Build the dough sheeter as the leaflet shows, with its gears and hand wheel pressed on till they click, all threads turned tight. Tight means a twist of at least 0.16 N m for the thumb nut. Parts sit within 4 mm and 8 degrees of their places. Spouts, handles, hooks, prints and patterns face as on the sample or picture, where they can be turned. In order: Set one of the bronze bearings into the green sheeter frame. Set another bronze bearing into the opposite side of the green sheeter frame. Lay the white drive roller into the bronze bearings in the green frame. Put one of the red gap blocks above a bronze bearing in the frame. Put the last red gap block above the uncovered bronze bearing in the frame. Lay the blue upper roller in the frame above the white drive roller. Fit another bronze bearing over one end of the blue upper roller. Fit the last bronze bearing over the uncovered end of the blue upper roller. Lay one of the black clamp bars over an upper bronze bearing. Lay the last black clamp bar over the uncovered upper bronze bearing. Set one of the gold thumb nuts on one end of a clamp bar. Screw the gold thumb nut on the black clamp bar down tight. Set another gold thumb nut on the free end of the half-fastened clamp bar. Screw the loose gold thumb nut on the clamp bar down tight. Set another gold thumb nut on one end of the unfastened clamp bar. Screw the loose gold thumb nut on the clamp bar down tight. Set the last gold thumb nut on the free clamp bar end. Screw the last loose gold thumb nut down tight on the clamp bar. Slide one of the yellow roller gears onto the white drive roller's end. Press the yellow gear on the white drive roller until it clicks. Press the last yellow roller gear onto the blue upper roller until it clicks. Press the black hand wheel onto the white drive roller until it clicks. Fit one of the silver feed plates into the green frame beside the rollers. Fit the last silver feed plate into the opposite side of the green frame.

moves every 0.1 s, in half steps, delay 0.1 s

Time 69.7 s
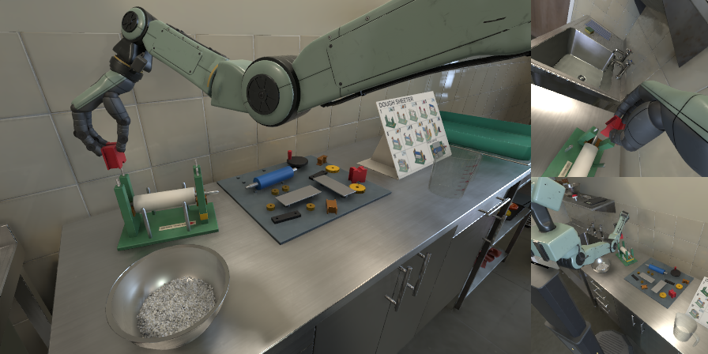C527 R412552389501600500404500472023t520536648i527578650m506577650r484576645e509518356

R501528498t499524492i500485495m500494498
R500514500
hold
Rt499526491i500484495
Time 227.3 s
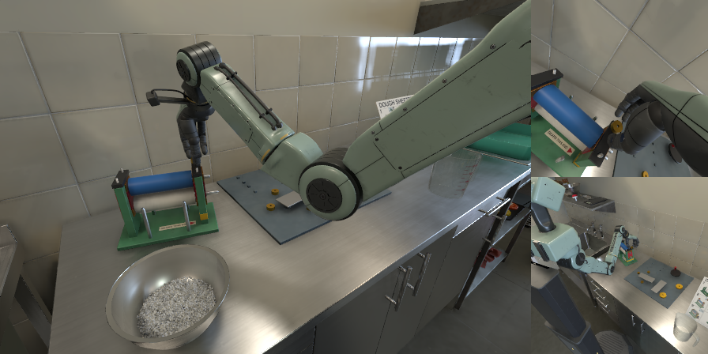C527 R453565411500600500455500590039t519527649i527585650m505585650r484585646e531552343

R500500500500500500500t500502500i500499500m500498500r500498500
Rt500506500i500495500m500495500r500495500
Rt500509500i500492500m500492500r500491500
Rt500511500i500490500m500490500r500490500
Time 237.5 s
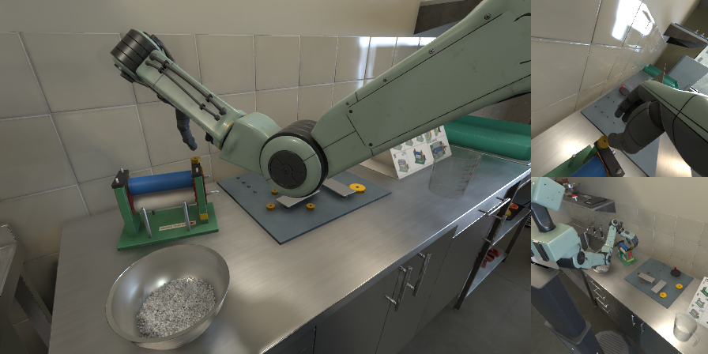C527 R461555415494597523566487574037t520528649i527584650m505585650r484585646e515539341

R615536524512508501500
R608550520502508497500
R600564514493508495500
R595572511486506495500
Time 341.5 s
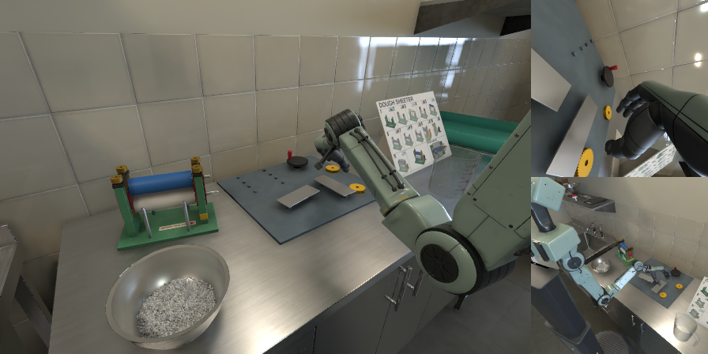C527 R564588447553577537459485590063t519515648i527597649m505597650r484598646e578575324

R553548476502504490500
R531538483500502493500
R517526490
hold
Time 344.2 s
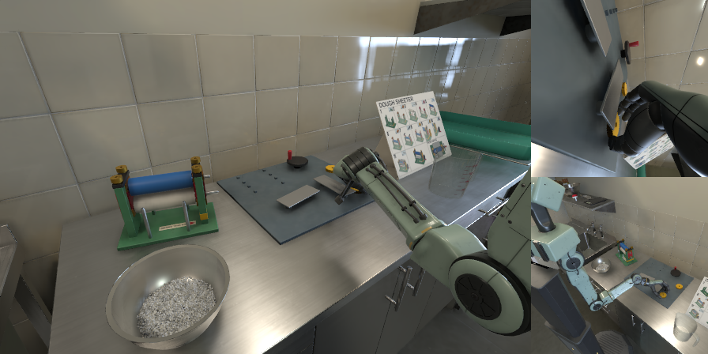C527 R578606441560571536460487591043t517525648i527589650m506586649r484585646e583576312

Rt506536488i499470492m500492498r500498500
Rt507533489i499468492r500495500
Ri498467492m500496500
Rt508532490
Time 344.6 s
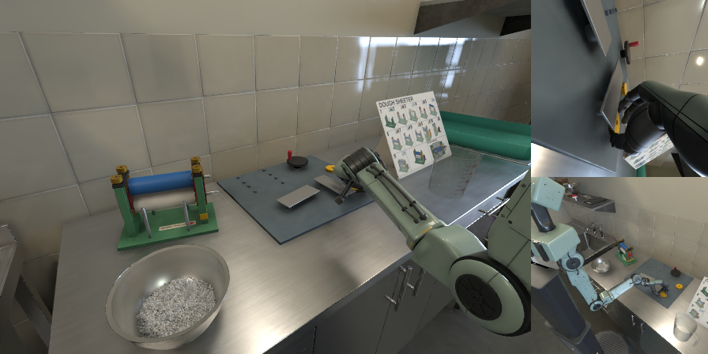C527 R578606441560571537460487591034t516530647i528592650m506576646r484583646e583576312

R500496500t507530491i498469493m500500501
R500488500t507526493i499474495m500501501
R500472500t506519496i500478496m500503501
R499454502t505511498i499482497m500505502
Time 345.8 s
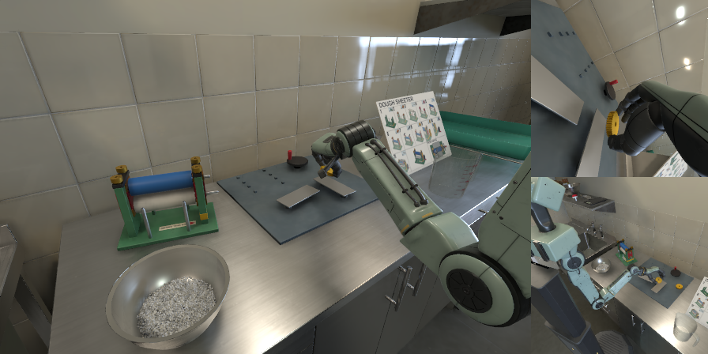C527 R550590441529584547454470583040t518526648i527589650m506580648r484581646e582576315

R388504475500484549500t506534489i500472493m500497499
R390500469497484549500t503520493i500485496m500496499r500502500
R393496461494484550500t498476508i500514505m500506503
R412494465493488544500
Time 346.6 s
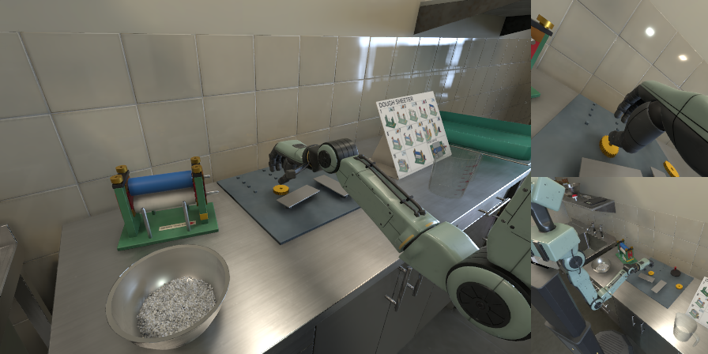C527 R511589431474586544462449577031t520531648i527582650m506581649r484582646e582576311

hold
R498500503497500498500t500496500i500503500m500504500r500503500
R498504510493502495500t500493500i500507500m500507500r500507500
R496506519485506494500t500490500i500510500m500510500r500510500
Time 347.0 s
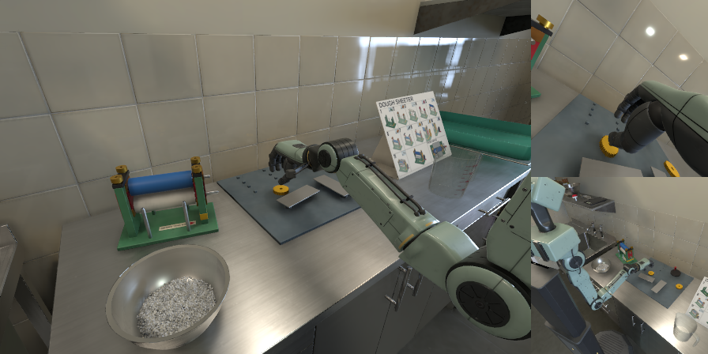C527 R511589431474586543462450578033t519530648i527582650m506582650r484583646e582576312

R496512527474508489500t500489500i500511500m500511500r500511500
R497516532465512483500t500490500i500509500m500509500r500509500
R500520534459516481500
R502522528459518481500
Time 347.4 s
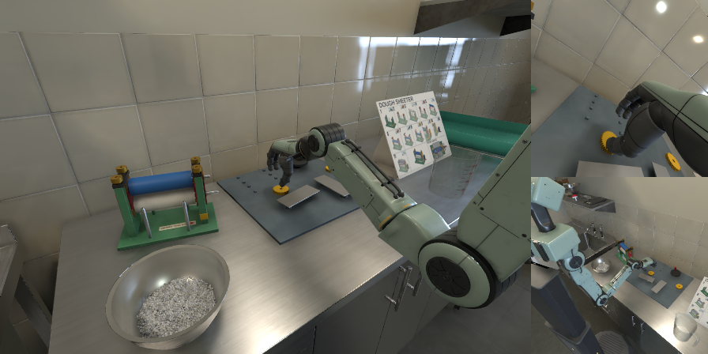C527 R511592436484595528464468587058t519518649i527595650m505595650r484595646e575574324

R505524521465518483500
R506520512475514487500
R507512505484510491500
R503506502492504494500
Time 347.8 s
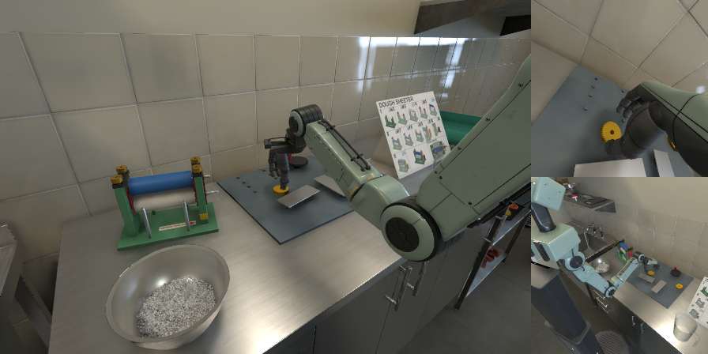C527 R512598440498600503473496596063t519515648i527597650m505597650r484598646e566569339

R500502500
hold
hold
R500500500
R502508501
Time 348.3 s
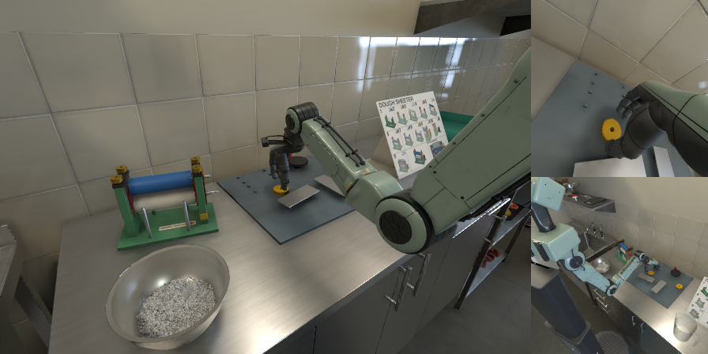C527 R513599440500600500475500597063t519515648i527597650m505597650r484598646e565568341

R500516503
R499526502
R500530500
R501526498
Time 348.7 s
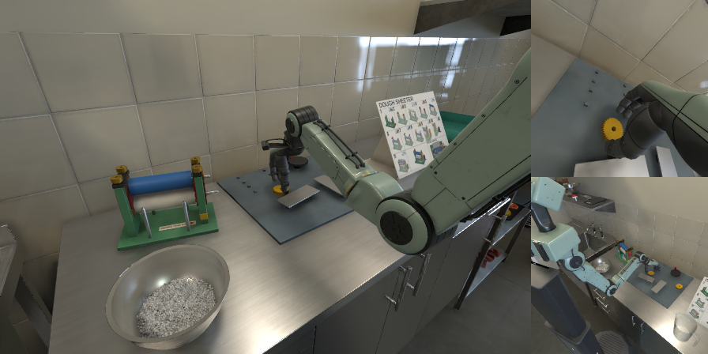C527 R513602440500600500475500597063t519515648i527597650m505597650r484598646e566568340

R500518500502502501500
hold
R500502500
hold
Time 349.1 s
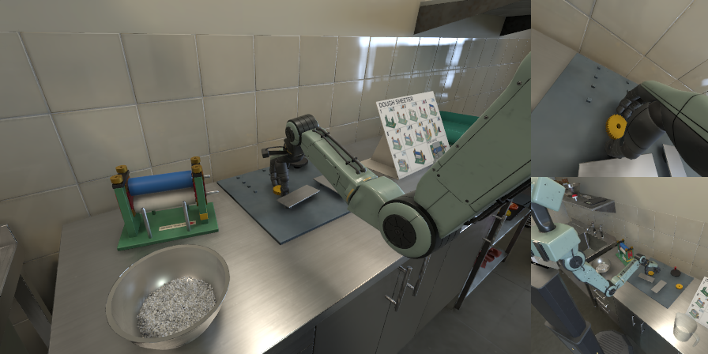C527 R513606440500600500476500597063t519515648i527597650m505597650r484598646e566569339

Rt500505500i500496500m500497500r500496500
Rt500509500i500493500m500493500r500493500
Rt500512500i500490500m500490500r500490500
Rt500511500i500489500m500489500r500489500
Rt500505499i500496499m500499500r500494500
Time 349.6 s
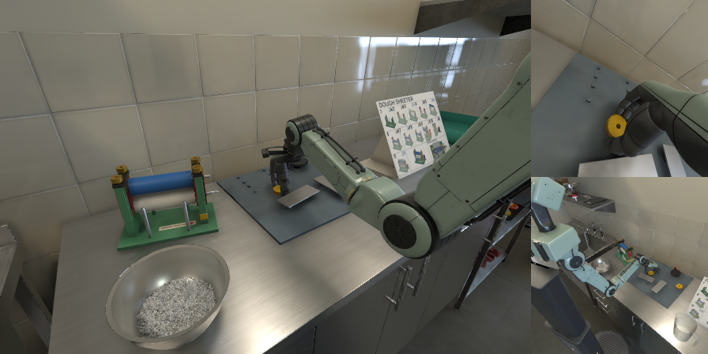C527 R513606440500600500476500597049t519523649i527591650m505591650r484591646e566569339

Rt502520495i500490497m500496498
Rt503536489i500482495m500492497
Rt504538488i499478495m500489497
Rt504538487i499476494m500486496
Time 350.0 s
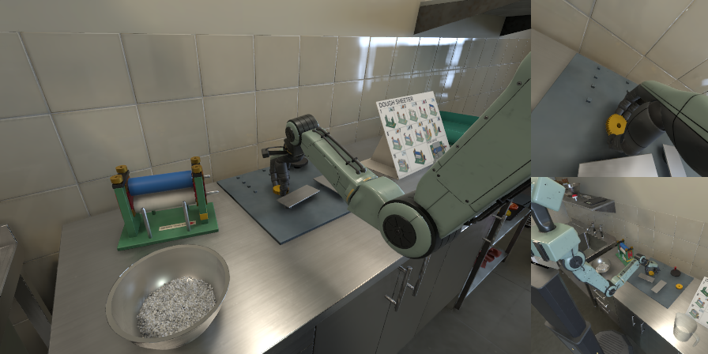C527 R513606440500600500476500597043t520527648i528588649m505589649r484585646e566569339

Ri499475494m501485496r500498500
hold
hold
hold
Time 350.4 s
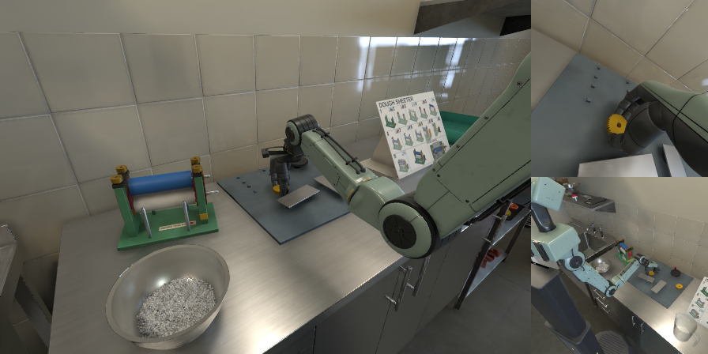C527 R513606440500600500476500597042t520528648i528588650m505589650r484584646e566569339

R500492500
R498480499
R492464497498498503500
R482458490496498509500
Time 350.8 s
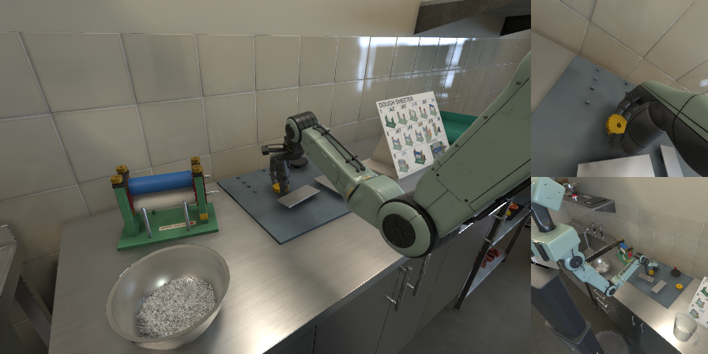C527 R513603440499600500476500597042t520528648i528588650m505589650r484583646e566569339

R456474476493496527500
R430496461487494542500
R421502449483494552500
R420494446480496557500
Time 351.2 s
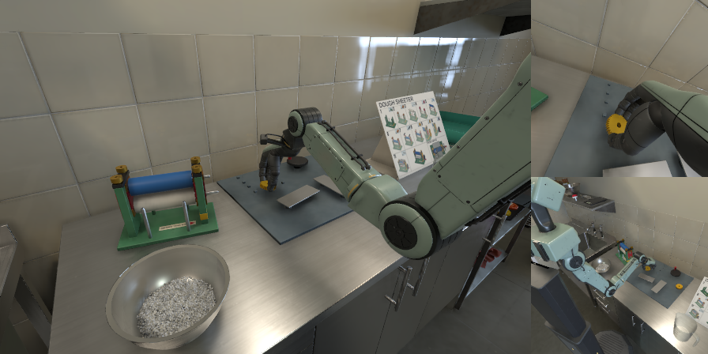C527 R500599433477597493472500596042t520528648i528588650m505589650r484583646e566569339

R428484447479498558500
R435474450477500557500
R444466451474502558500
R452458454473504556500
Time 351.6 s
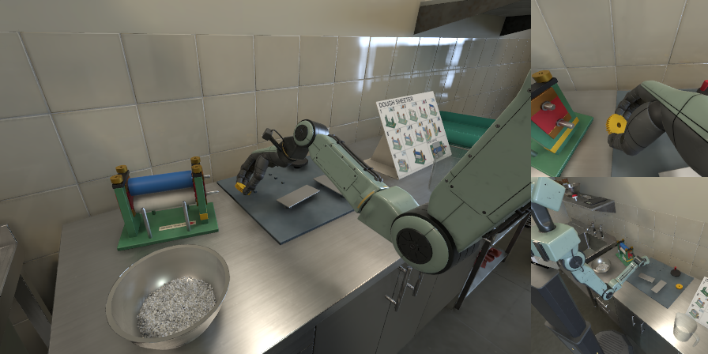C527 R483594421439576478470504595042t520528648i528588650m505589650r484583646e570571333

R463454459471506555500
R471448465469506554500
R481450472469506551500
R489458478467508550500
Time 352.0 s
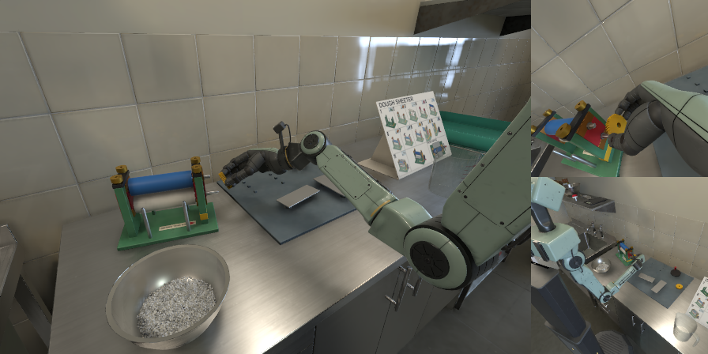C527 R474581412414540468471513595042t520528648i528588650m505589650r484583646e573573328

R498500486469508547500
R503542495472510539500
R504564501480510525500
R502562501489508512500
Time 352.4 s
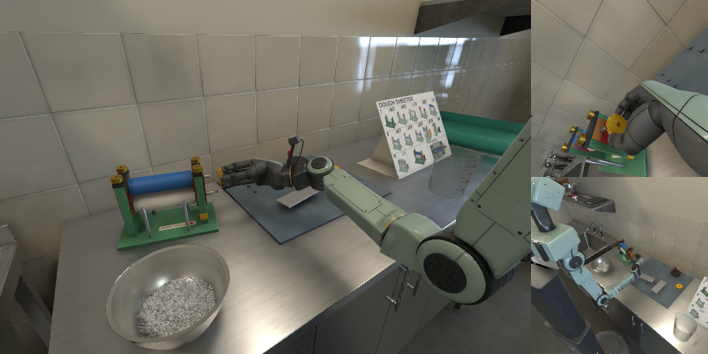C527 R473582410405505469471524593042t520528648i528588650m505589650r484583646e576575322

R500546500495504504500
R498530499
R498514499500502500500
hold
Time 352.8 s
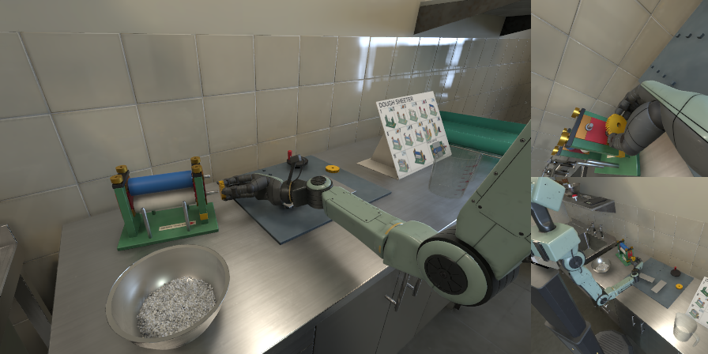C527 R473591410404500472473526593042t520528648i528588650m505589650r484583646e576575322

hold
R500500500
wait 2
R501498498
R502496497500502497500
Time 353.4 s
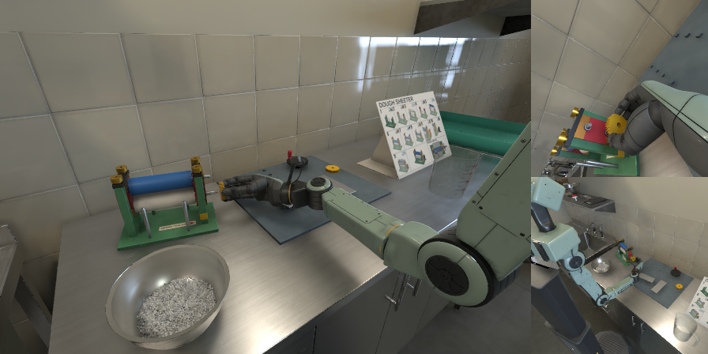C527 R473591410404500472473526593042t520528648i528588650m505589650r484583646e576575322

R499498494
R492498494501500498500
R488500496
R488500496
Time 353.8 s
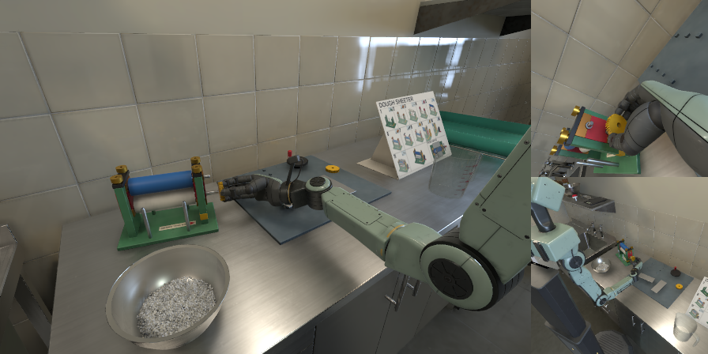C527 R472591409404502473474526593042t520528648i528588650m505589650r484583646e577575320

Rt504536488
hold
hold
R491500499
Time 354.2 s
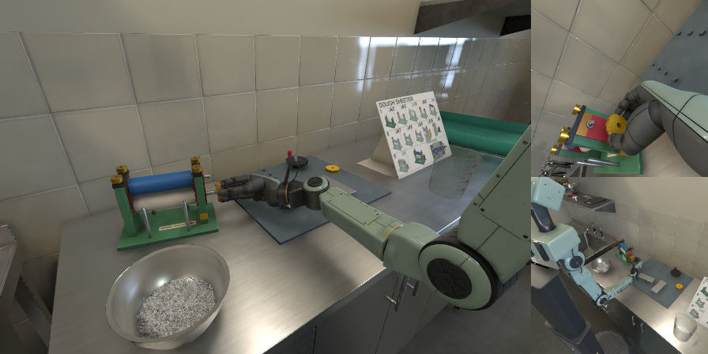C527 R471591409404502473474526593042t519528648i528588650m505589650r484583646e576575321

R482500495
R476500493
R474500492
R476498493
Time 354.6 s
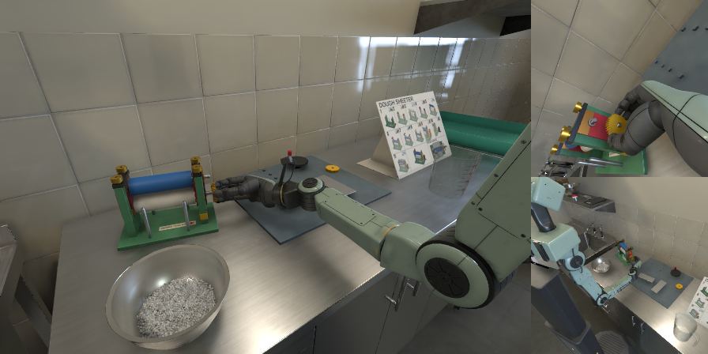C527 R467591407404502473474526593042t519528648i528588650m505589650r484583646e575575321

R482498495t504535489i498476494
R486500495
R488500496
hold
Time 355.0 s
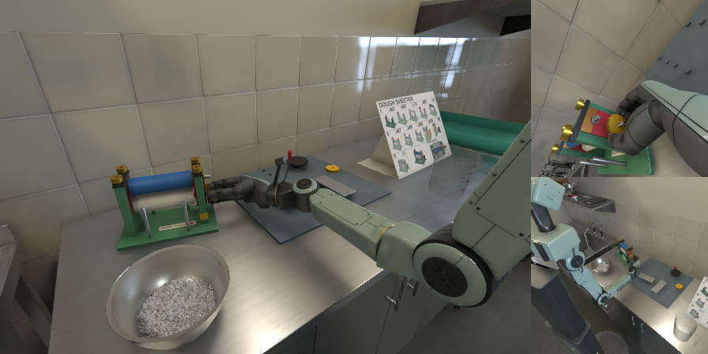C527 R464591407404502473474526593042t520528648i527588650m505589650r484583646e574575322

R490500498
hold
hold
R494500498
R498500499
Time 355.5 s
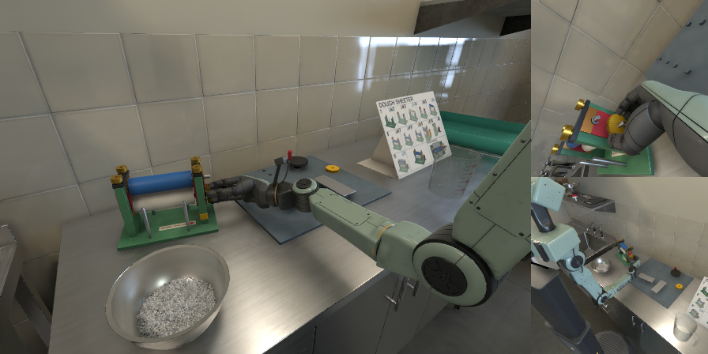C527 R464591407404502473474526593042t520528648i526588650m505589650r484583646e574575322

R504500501
R509500501
R510500502
R512500504
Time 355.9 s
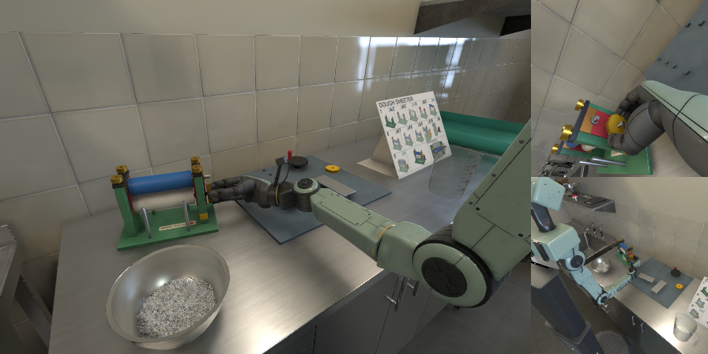C527 R465591407404502473474526593042t520527648i526588650m505589650r484583646e574575322

hold
hold
hold
R504500501
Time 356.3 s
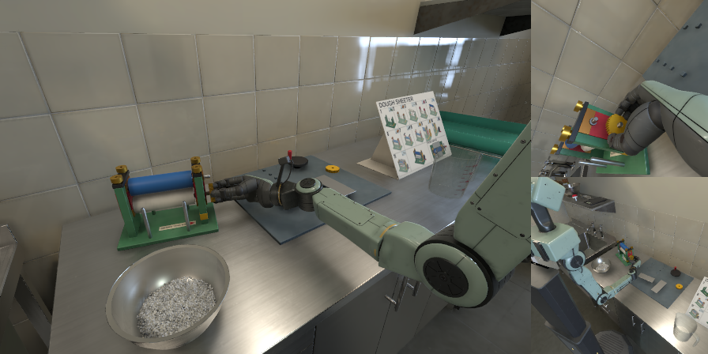C527 R466591407404502473474526593042t520527648i526588650m505589650r484583646e575575321

R508500503
R506500502
Rt502535489i500477494
hold
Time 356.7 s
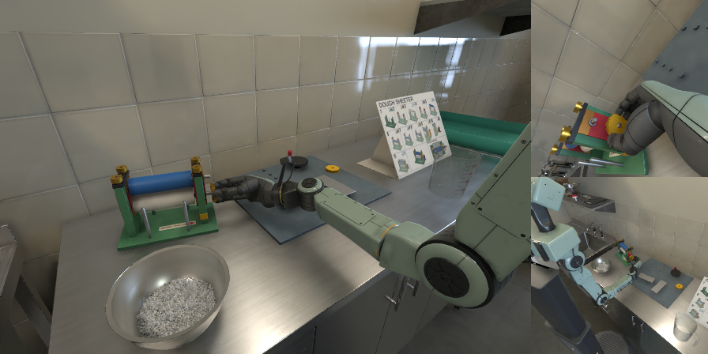C527 R467591408404502473474526593042t520527648i526588650m505589650r484583646e575575321

hold
R494500498
R491500496
R486500495
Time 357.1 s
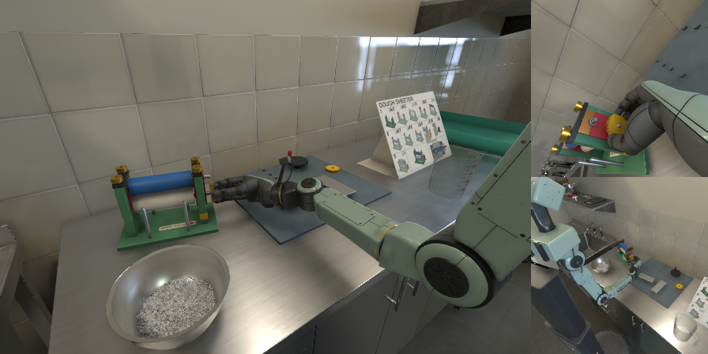C527 R466591407404502473474526593042t519527648i527588650m505589650r484583646e575575321

R483500496
R483500496
R485500494
R485500494
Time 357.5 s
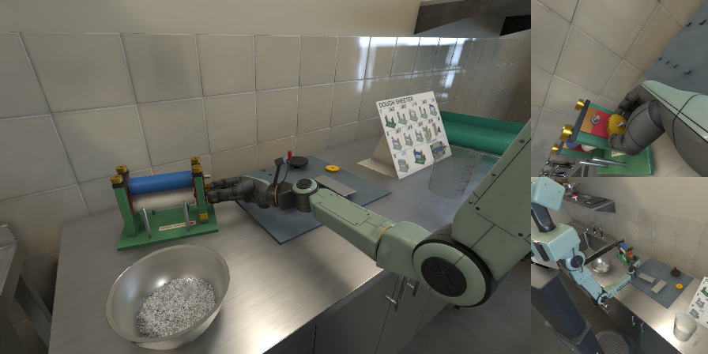C527 R464591407404502473474526593042t519527648i527588650m505589650r484583646e574575322

R480500493
R480500493
R480500493t505537487m500487497
hold
R480500493
Rt505538487i500476494
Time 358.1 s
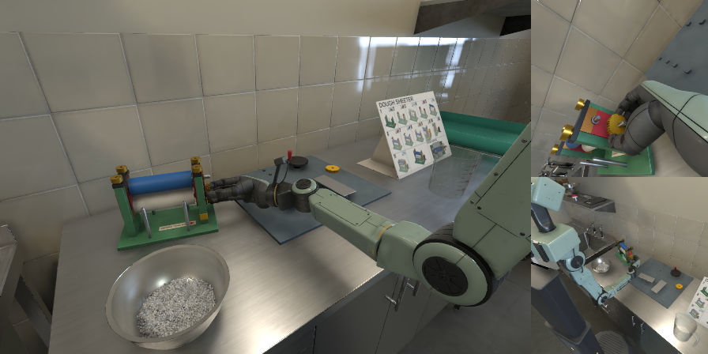C527 R463591407404502473475526593041t519528648i527588650m504589650r484583646e574575322

R485500494
R491500496
R498500499
R504500501
R509500501
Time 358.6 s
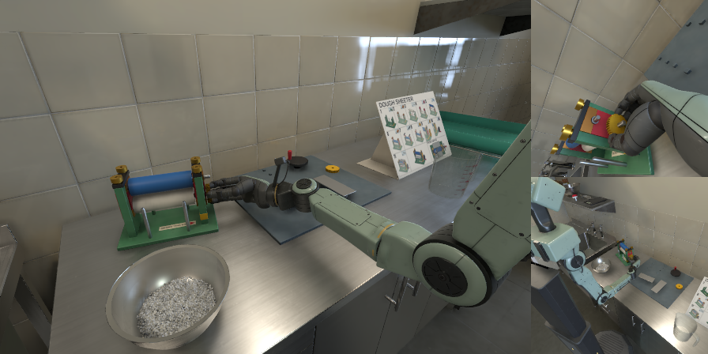C527 R464591407404502473474526593041t519528648i528588650m504589650r484583646e574575322

R512500504
R509500504
R506500502t505536488i498477494
R502500501
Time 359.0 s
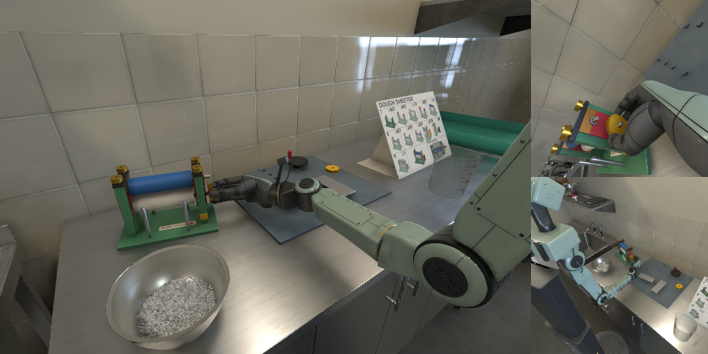C527 R466591407404502473474526593041t519528648i528588650m504589650r484583646e575575322

hold
hold
R503500500
R506500502
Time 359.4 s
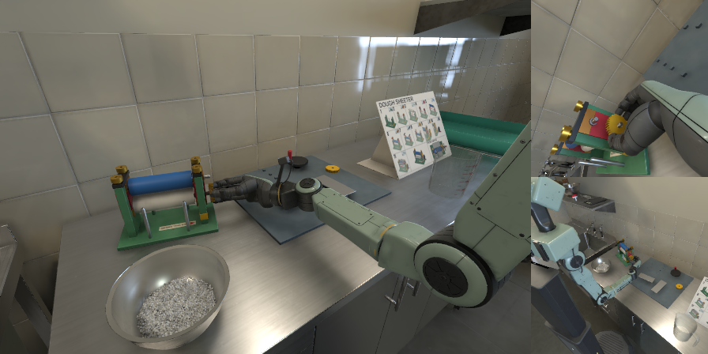C527 R466591407404502473474526593042t520528648i527588650m504589650r484583646e575575322

hold
hold
hold
R494500498t503536488
R488500496
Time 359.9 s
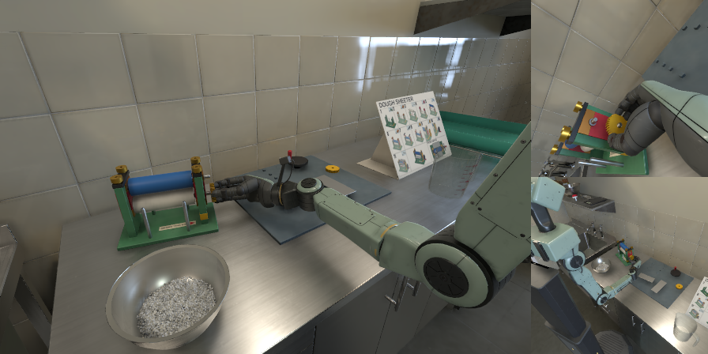C527 R467591408404502473474526593042t520528648i527588650m504589650r484583646e575575321

R485500494
R486500495
hold
R502500501t502527492i500483496m501490497
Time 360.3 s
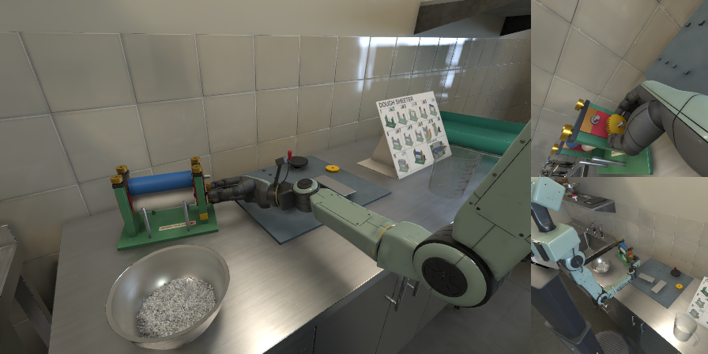C527 R464591407404502473474526593042t519528648i527588650m504589650r484583646e574575322

Rt501509498i500494499m500497499
Rt500499500i500501500m500501500
Rr500501500
Ri500501500m500501500r500502500
